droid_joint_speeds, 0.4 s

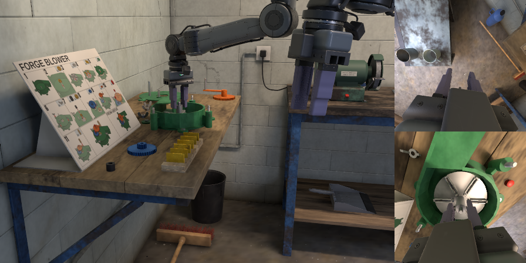R joints -1 -4 46 86 13 -82 18, 289 -506 916, 0 0 -100, -97 -23 0, 31. L joints -34 7 -7 134 11 -93 4, 260 243 1072, 12 1 -99, 9 -100 0, 39. Torso joints 702. Base. Camera 631 791 1217, -29 -91 -29, -95 30 0

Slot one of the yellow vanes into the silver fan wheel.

[-0.16, -0.03, -0.24, 0.43, 0.07, -0.29, 0.07, 0.67, 0.00, 0.00, 0.00, 0.00, 0.00, 0.00, 0.00, 0.58, 0.000, 0.000, 0.000, 0.000]
